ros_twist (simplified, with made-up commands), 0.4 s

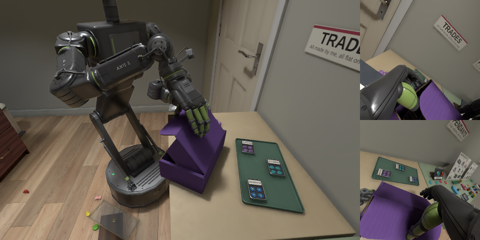R 622 -164 175, -4 1 -100, 100 -3 -4, 96, tips 15 -13 123, 21 102 125, 4 102 125, -13 103 122, -28 102 104. L 591 -49 142, 91 -36 -23, -36 -93 2, 27, tips 14 -24 123, 21 -66 126, 4 -66 125, -13 -66 122, -27 -68 109. Base. Camera 879 -519 481, -53 63 -56, 76 65 0

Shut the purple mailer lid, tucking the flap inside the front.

right_twist: {linear: {x: 0.000, y: 0.001, z: 0.000}, angular: {x: 0.00, y: 0.00, z: 0.00}}
right_gripper: {position: 0.093}
right_thumb: {thumb_x: 0.001, thumb_y: 0.006, thumb_z: 0.001}
right_index: {index_x: 0.000, index_y: 0.000, index_z: 0.000}
right_middle: {middle_x: 0.000, middle_y: 0.000, middle_z: 0.000}
right_ring: {ring_x: 0.000, ring_y: 0.000, ring_z: 0.000}
right_little: {little_x: 0.000, little_y: 0.000, little_z: 0.000}
left_twist: {linear: {x: -0.056, y: 0.025, z: 0.005}, angular: {x: 0.38, y: 0.32, z: -0.31}}
left_gripper: {position: 0.003}
left_thumb: {thumb_x: 0.003, thumb_y: -0.041, thumb_z: -0.010}
left_index: {index_x: 0.000, index_y: 0.024, index_z: -0.008}
left_middle: {middle_x: 0.000, middle_y: 0.013, middle_z: -0.004}
left_ring: {ring_x: 0.000, ring_y: 0.000, ring_z: 0.000}
left_little: {little_x: 0.000, little_y: 0.000, little_z: 0.000}
cmd_vel: {linear: {x: 0.000, y: 0.000}, angular: {z: 0.000}}
